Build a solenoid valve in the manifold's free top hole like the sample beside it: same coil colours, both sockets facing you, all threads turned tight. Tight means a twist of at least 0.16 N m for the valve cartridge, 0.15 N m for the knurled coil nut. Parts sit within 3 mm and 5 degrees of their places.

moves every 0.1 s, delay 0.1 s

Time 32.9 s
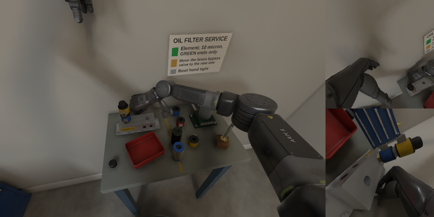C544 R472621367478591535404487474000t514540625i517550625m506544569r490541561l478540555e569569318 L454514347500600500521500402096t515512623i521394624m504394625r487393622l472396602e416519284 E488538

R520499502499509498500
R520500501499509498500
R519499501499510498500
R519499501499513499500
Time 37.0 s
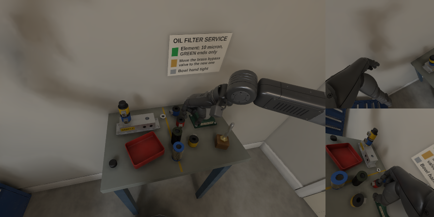C544 R533597336500600501423499564020t515522625i515572625m506543574r490540566l478540559e622551286 L401526319500600500521500402096t515512623i521394624m504394625r487393622l472396602e373530246 E488538

R547474487 L473506484
R547474489 L484503490
R547476489500499500500 L493501495
R543481490
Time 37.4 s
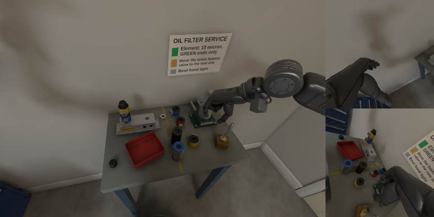C544 R551587331501600500422501562020t515522625i515572625m506543574r490540566l478540559e631551270 L389529312500600500521500402096t515512623i521394624m504394625r487393622l472396602e369534238 E488538

R533490492
R523498495499499500500 L500499500
R512503498
R506505499
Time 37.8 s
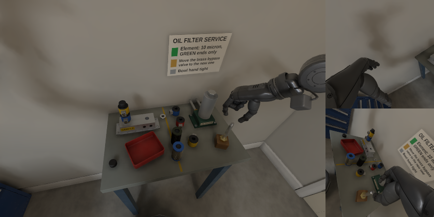C544 R564582327500600500421500561020t515522625i515572625m506543574r490540566l478540559e634552258 L388529312500600500521500402096t515512623i521394624m504394625r487393622l472396602e368535237 E488538

hold
hold
R499500500
hold
hold
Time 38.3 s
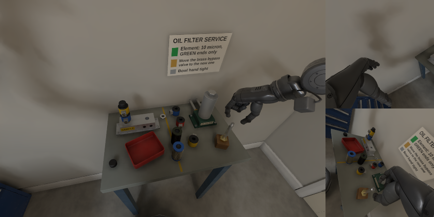C544 R566584327500600499421501561020t515522625i515572625m506543574r490540566l478540559e635552257 L388529312500600500521500402096t515512623i521394624m504394625r487393622l472396602e369534237 E488538

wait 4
L500499499
hold
R500500500
hold
hold
R500500500
R500502499
R500508499
R500513498501500500500
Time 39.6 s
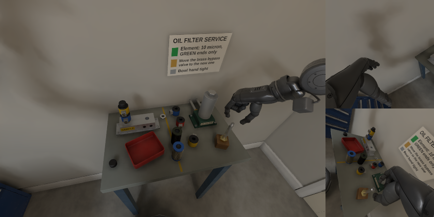C544 R566585327500600499421501561020t515522625i515572625m506543574r490540566l478540559e635552256 L388529312500600500521500402096t515512623i521394624m504394625r487393622l472396602e369534237 E488538

R500518498
R501519499
R500519499500501500500
R500515500t500503500i500497500
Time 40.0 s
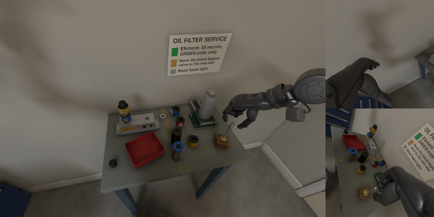C544 R566591327500600500421500561020t515522625i515572625m506543574r490540566l478540559e635552255 L388529312500600500521500402096t515512623i521394624m504394625r487393622l472396602e368534237 E488538

R500510500
R500505500t501508498i501492498m500500498r500500498l501500499
Rt500501500i500499500m499500500r499500500l500499500
Rt500506499i500494499m500500499r500500499l500500499
